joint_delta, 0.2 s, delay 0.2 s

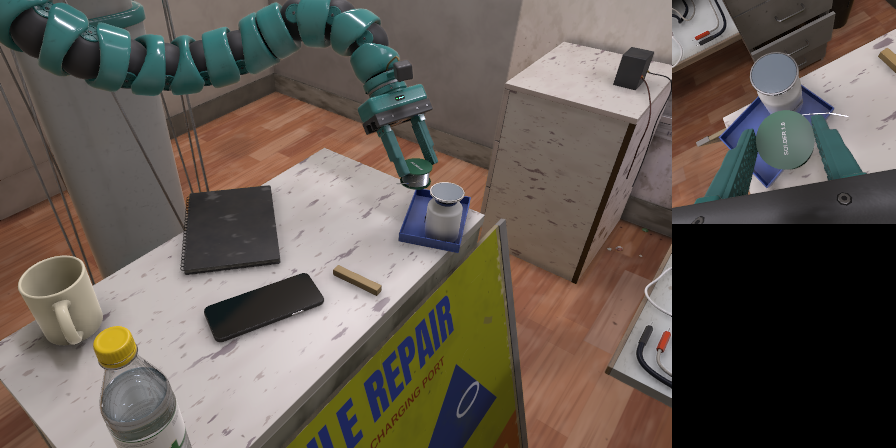R joints -32 18 -20 15 -61 -30 49, 643 294 904, 68 -6 -73, -7 -100 1, 50. Torso joints 646. Camera 1159 -260 1363, -63 47 -62, 61 79 -1

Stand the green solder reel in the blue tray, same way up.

R416550582426632528686490
